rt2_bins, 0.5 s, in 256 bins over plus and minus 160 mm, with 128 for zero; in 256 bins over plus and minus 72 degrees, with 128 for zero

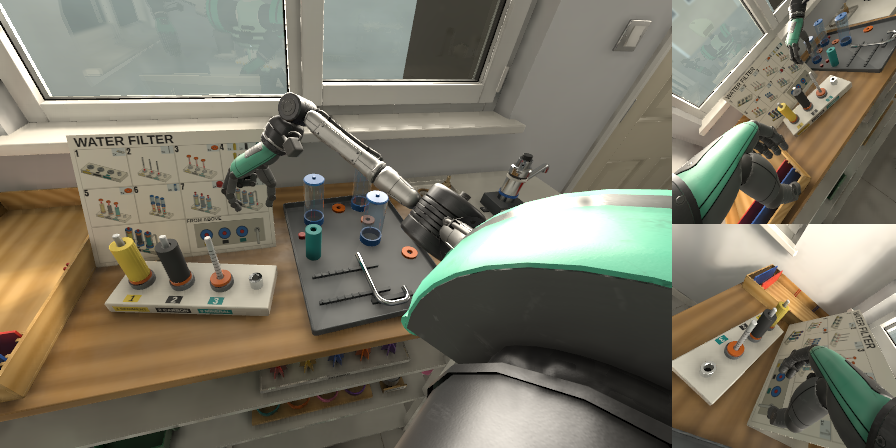R 569 -311 168, 1 1 -100, 56 83 1, 50, tips 15 14 124, 23 80 125, 6 80 125, -10 40 66, -21 40 59. L 496 154 262, -1 -1 -100, -58 81 0, 50, tips 15 -14 124, 21 -79 125, 4 -79 125, -12 -80 122, -27 -82 109. Base. Head -45 37. Camera 93 -62 542, 52 -57 -64, -71 -70 5

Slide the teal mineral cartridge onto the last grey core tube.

0 70 69 108 127 128 161 122 128 128 128 128 128 128 128 128 128 128 128 128 128 128 128 128 128 128 128 128 128 122 128 128 128 128 128 128 128 128 128 128 128 128 128 128 128 128 128 128 128 128
